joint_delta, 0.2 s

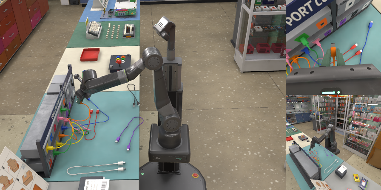R joints 77 20 84 -23 55 50, 51 -547 169, -22 -44 -87, -89 46 0, 15. Torso joints 315. Base. Camera 1596 -13 1228, -83 -8 -54, -8 100 -3

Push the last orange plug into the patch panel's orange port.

R546514457600471266485 B500500500
